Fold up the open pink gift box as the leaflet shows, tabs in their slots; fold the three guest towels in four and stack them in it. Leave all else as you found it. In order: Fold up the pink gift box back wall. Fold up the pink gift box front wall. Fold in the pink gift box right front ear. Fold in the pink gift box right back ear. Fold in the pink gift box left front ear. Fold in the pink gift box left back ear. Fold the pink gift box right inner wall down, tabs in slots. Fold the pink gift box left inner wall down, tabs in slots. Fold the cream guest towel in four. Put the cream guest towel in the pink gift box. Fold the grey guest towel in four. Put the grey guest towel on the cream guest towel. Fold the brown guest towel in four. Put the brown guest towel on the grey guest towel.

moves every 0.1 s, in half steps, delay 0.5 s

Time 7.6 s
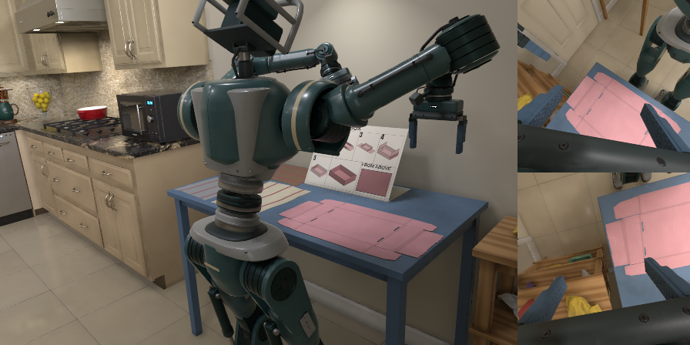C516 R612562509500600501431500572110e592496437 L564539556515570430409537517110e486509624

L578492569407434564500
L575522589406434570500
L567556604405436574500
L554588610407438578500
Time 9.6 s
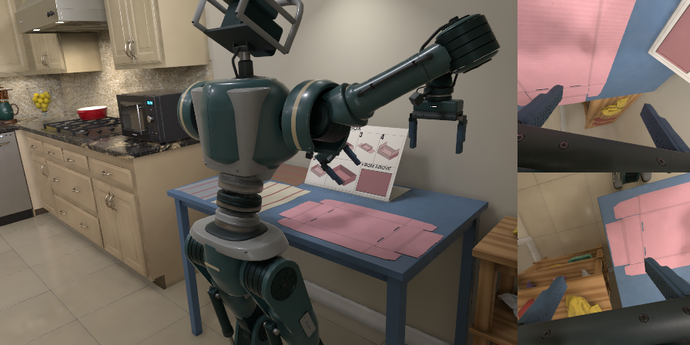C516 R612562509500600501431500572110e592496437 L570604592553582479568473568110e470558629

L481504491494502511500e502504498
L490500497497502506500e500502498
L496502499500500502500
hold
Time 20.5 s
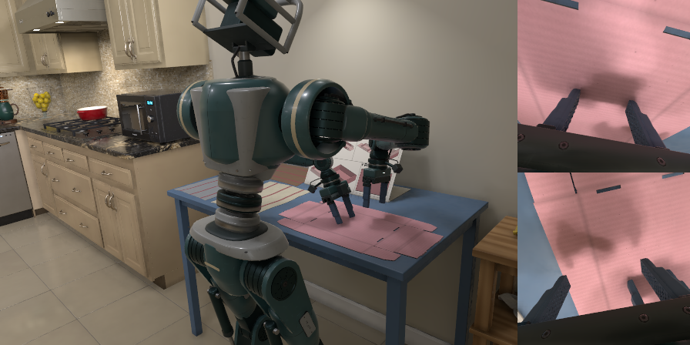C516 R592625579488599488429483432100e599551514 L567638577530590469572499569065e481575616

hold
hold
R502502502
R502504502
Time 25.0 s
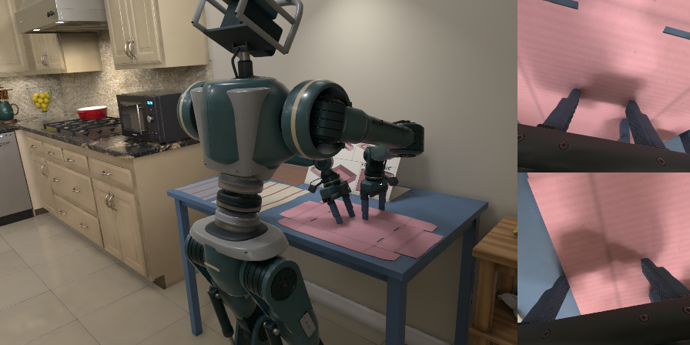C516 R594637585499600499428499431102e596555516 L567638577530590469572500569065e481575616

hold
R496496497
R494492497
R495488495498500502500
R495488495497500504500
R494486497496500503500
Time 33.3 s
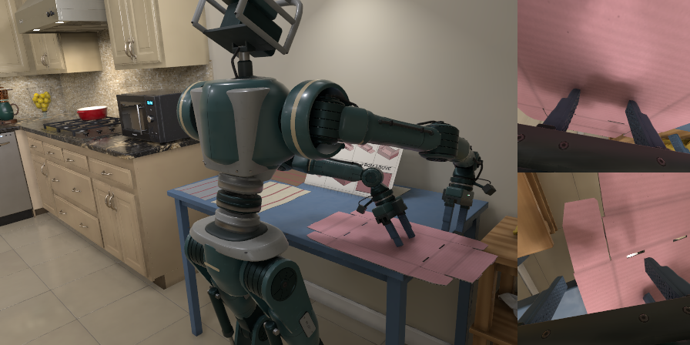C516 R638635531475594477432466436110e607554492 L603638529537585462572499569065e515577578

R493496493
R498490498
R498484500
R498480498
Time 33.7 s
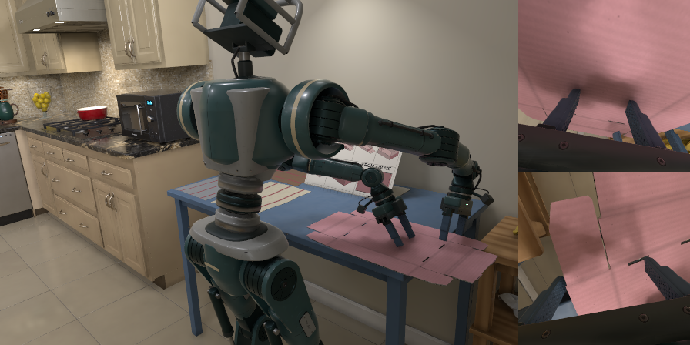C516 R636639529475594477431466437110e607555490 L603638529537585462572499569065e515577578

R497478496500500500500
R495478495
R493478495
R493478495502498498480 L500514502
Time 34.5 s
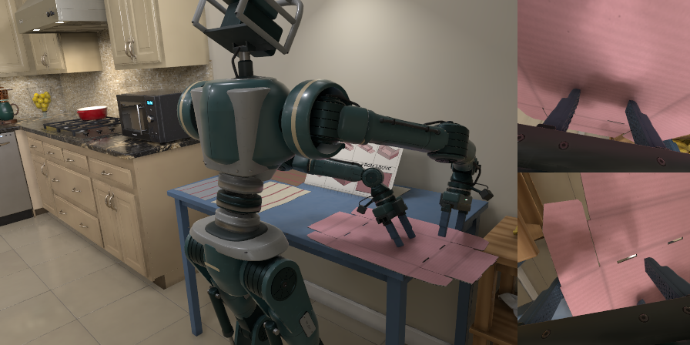C516 R635633527475594477430466437110e609551483 L603638529537584461572500569065e515577578

R483488488511500489500
R482490485512500487500
R480492483514498486500
R478496483516498486500
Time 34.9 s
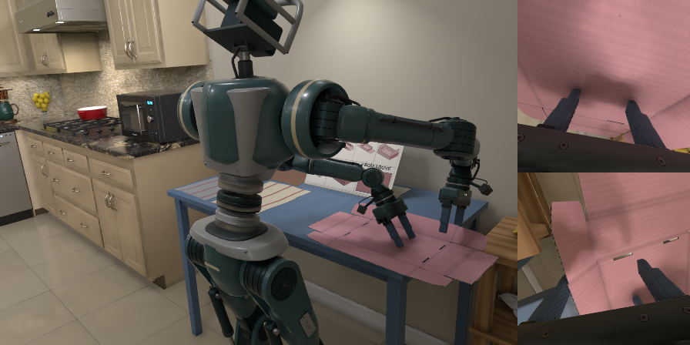C516 R634629527480596481429472436091e610548477 L603638529537584462572500569065e515577578

R478498483516500484500
R478500483514500486500
R485502488509498491500
hold
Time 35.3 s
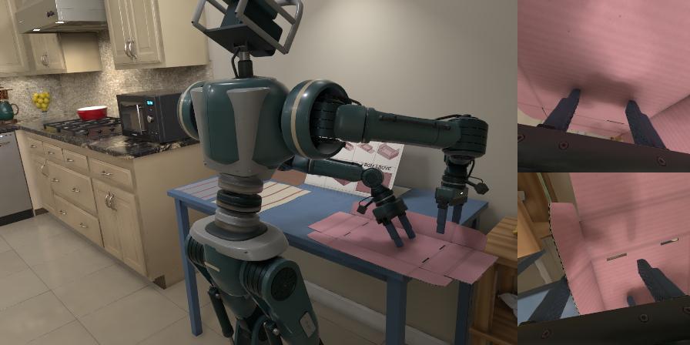C516 R630627523491599492426488434091e610545464 L603638529537584462572499569065e515577578

hold
hold
R491500491500500502500
R484500484500502502500
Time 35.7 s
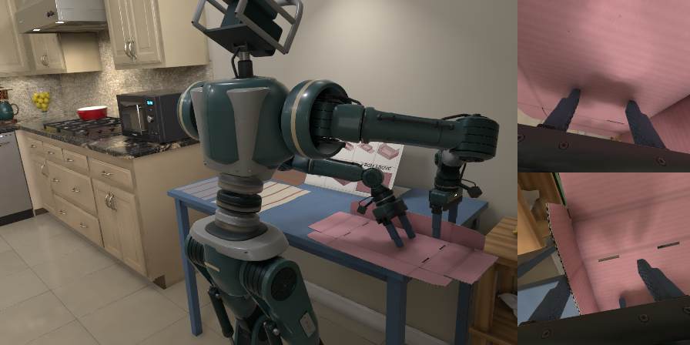C516 R627627521500600500426500433091e608544454 L603638529537584462572499569065e515577578

R482500482
R482502483e496488483
R482508485500500498500
R482512485503500496500
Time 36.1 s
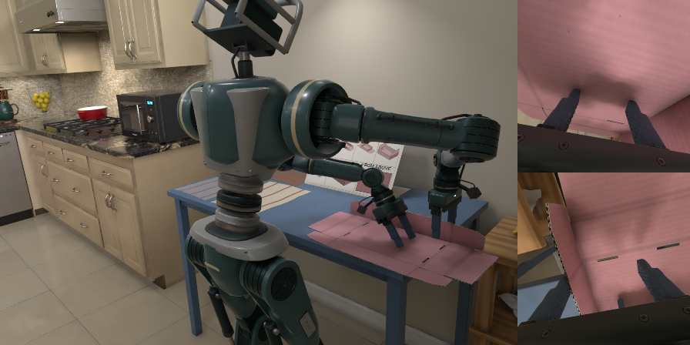C516 R626627520500600500426501433091e608543453 L603638529537584462572499569065e515577578

R482514485505498495500
R484516486505498495500
R487516488504498497500
R489514492
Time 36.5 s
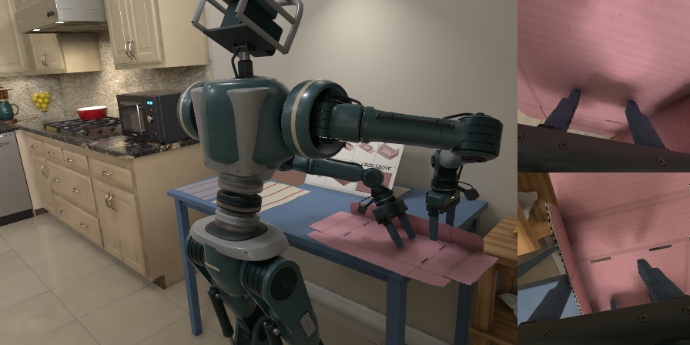C516 R623627517503600502425503434091e607542450 L603638528537584461572499569064e515577578

R491512495500500502500
hold
hold
hold
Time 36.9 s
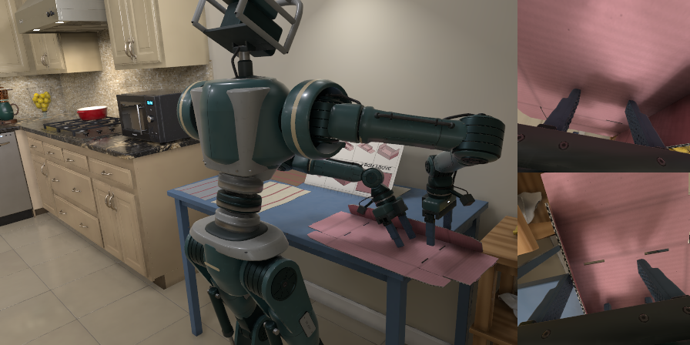C516 R621629515507600506425509434091e605542445 L603638528538584461572499569064e515577578

R506498503493498507500
R513488510490498511500
R522488519490500511500
R525492522493500509500
R527498524
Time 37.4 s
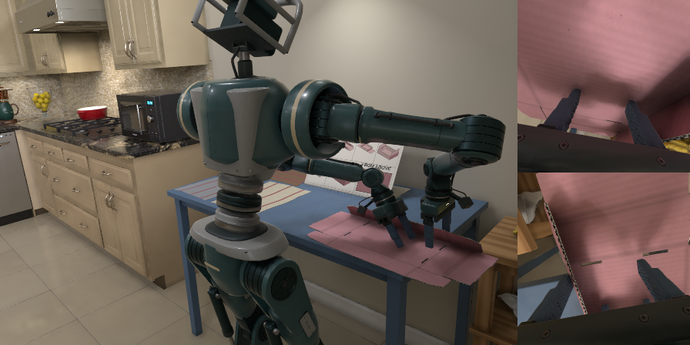C516 R621629515508599507425510435091e605542444 L603638528538584461572499569064e515577578

R529504524
R531510526
R529514524
R518510517
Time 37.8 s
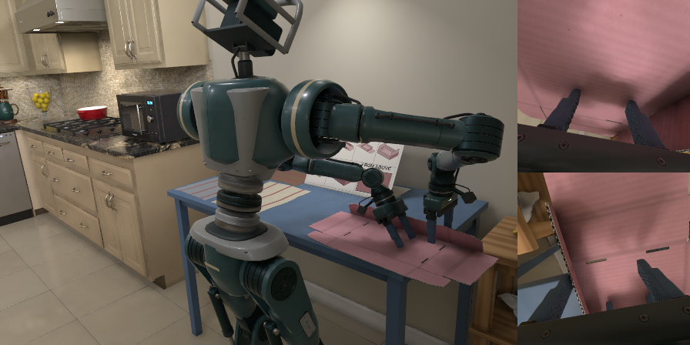C516 R624627518502600501425502434090e607542451 L603638528538584461572499569064e515577578

hold
R504502501500500500500
hold
hold
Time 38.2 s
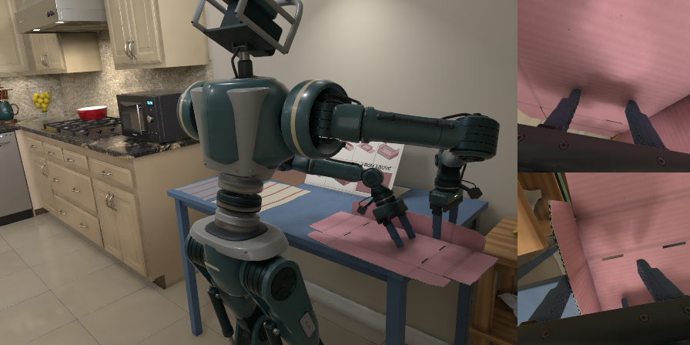C516 R630628523500600500425500434090e609544457 L603638528538584461572499569064e515577578

R492502511
R485502520500502500500
R481504524
R481502520500504500500
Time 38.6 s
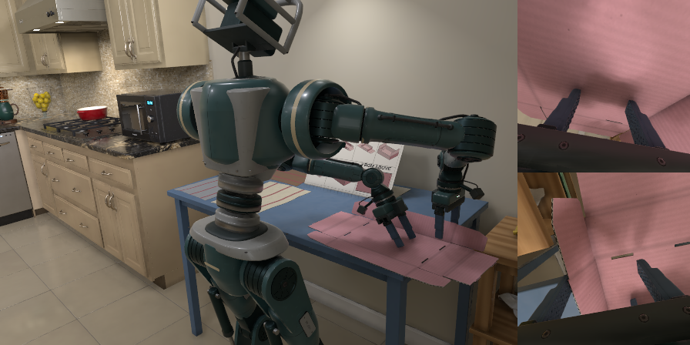C516 R631629524500600500425500434090e609545458 L603638528538584461572499569064e515577578

R479498505
R477492489
R473490478
R473492476
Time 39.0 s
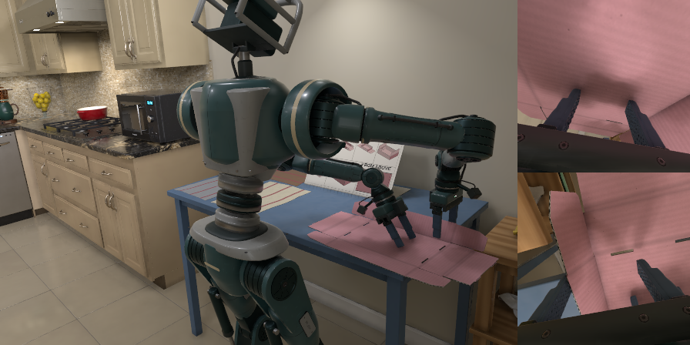C516 R629629527500600500424500435090e610545460 L603638528538584461572499569064e515577578

R475496478
R478500481e496490481
R480504483
R480508483
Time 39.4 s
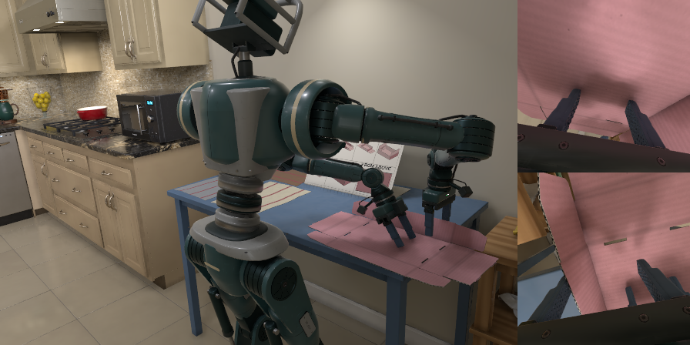C516 R623627526501600500423501436090e609544458 L603638528538584461572499569064e515577578

R480510483
R484512486 L499514508502498502487
R487512488
R491512491 L499514506502500502476
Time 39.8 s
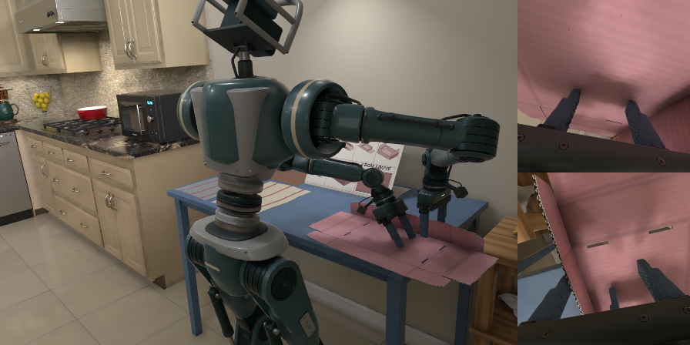C516 R619627522501600501424501436091e608543453 L603638528538584461572499569064e515577578

R493510493
R495510495 L497514504500500502480
R495512495
R495512493
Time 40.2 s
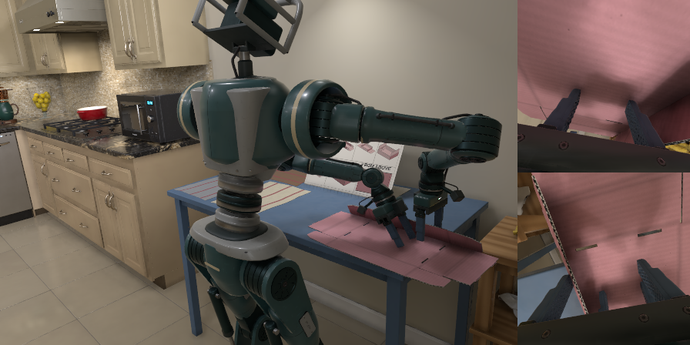C516 R616628520501600501423501436091e607543451 L603638528538584462572499569057e515577578

R493514493
R493516491
R493518491
R493518491
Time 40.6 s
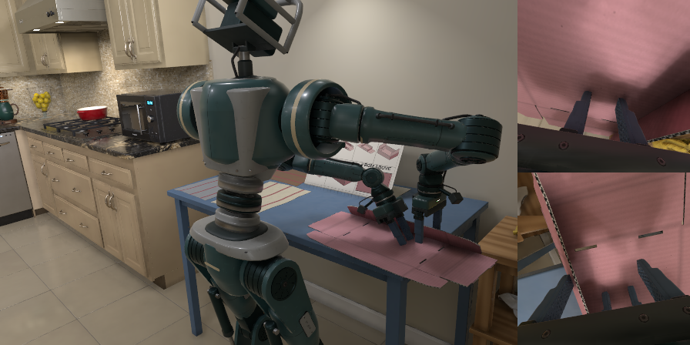C516 R615629519501600501423502436091e607543450 L603638529538584461572499569026e515577578

R493518491
R493518493
hold
R495516493
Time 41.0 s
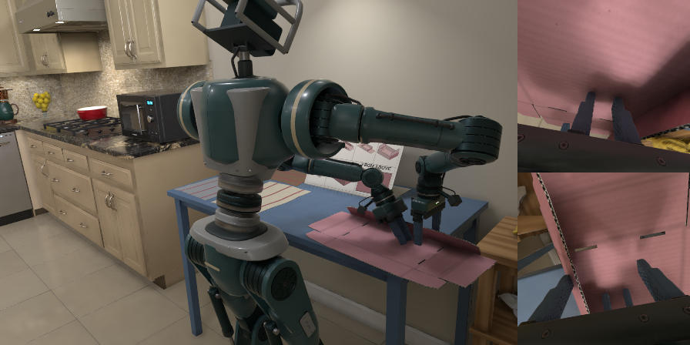C516 R614630518501600502423502436091e607544450 L603638529538584461572499569025e515577578

hold
hold
hold
hold
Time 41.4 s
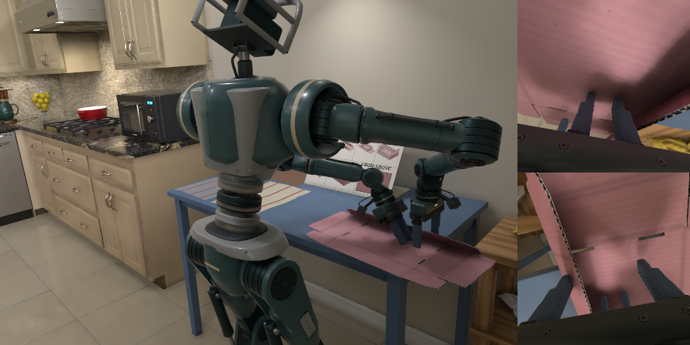C516 R613632518502600502423503436091e607544449 L603638529538584461572499569025e515577578

hold
hold
L497514504501500504491
hold
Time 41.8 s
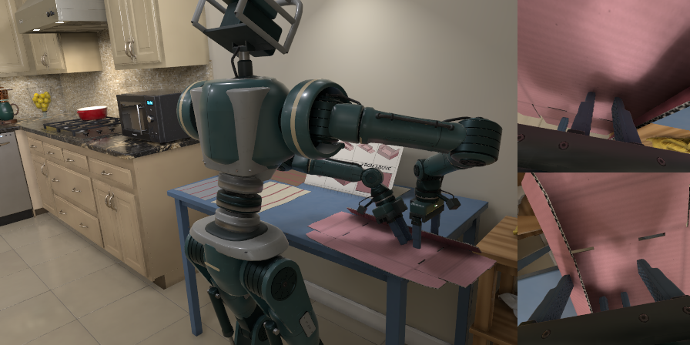C516 R613632518502600502423503436091e607544449 L603638529538584461572499569025e515577578

hold
hold
L496514499502500502492
hold
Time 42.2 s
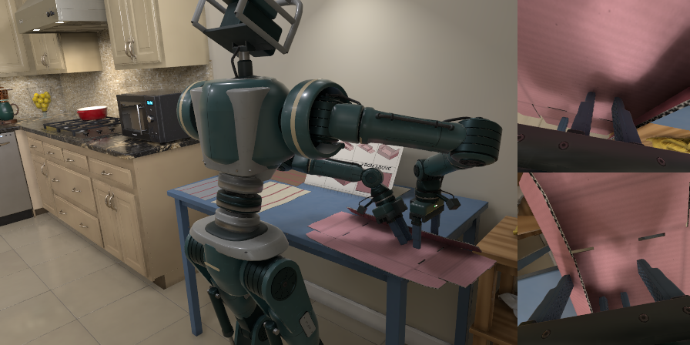C516 R613632518502600502423503436091e607544449 L603638529538584461572499569021e515577578

hold
L496514501499500504500
L496514501499500504491
hold
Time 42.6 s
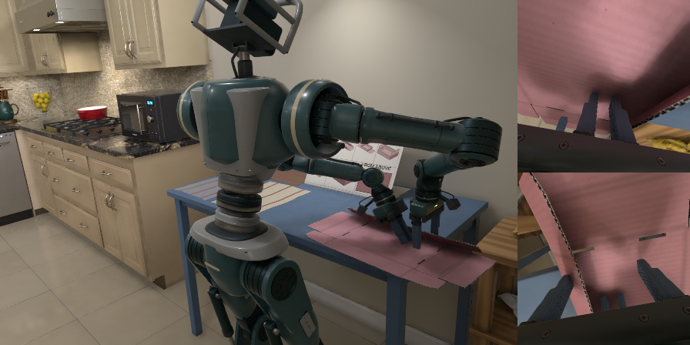C516 R613632518502600502423503436091e607544449 L603638529538584461572499569014e515577578

R497512494
hold
hold
R495514493495500505500
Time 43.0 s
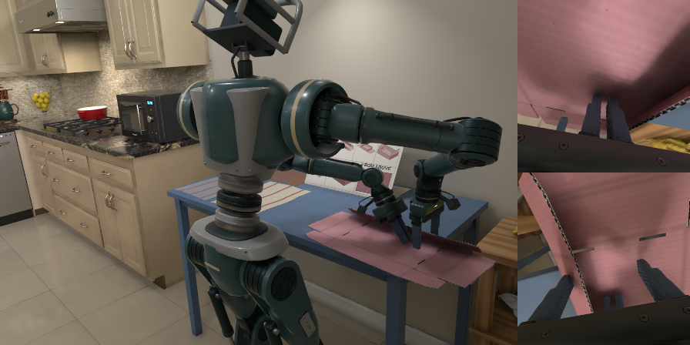C516 R613632518502600502423503436091e607544449 L603638529538584461572499569001e515577578

R495516493495502505500
R495518495493502505500
R495520493493502505500
R493522493493502507500
R493522493495502507500
hold
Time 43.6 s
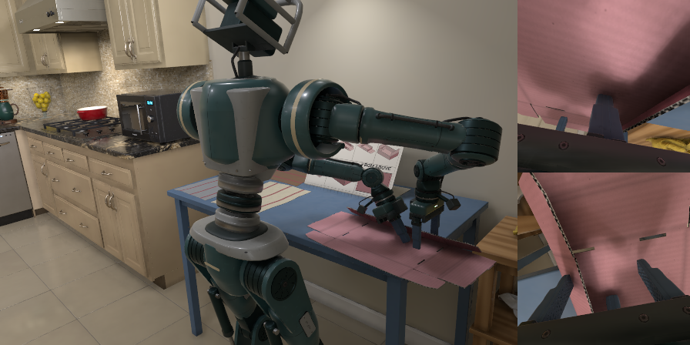C516 R613632518502600502423503436091e607544449 L603638529538584461572499569000e515577578

hold
R493520491493500507500
hold
hold
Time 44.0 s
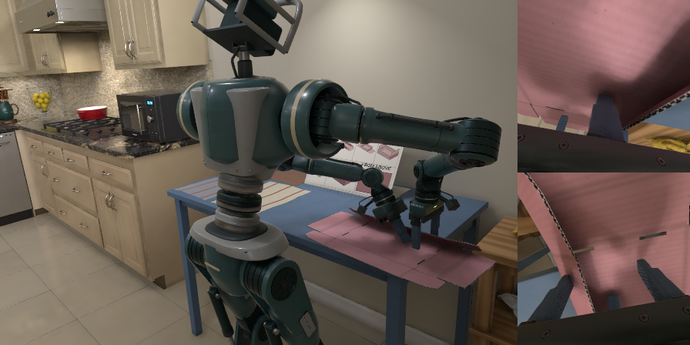C516 R613633518501600501422502437091e607545450 L603638529538584461572499569000e515577578

hold
hold
hold
hold
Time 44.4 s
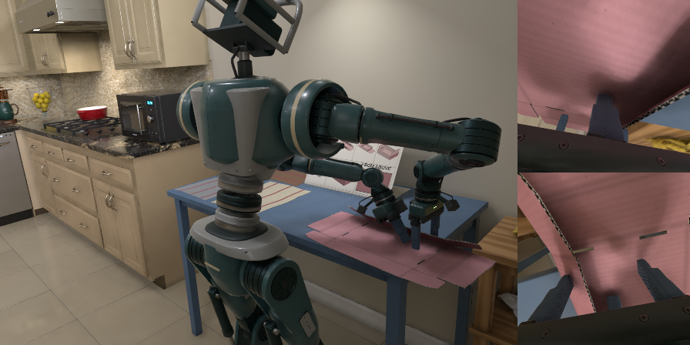C516 R613633518501600502422502438091e607545450 L603638529538584461572499569000e515577578

hold
hold
hold
hold
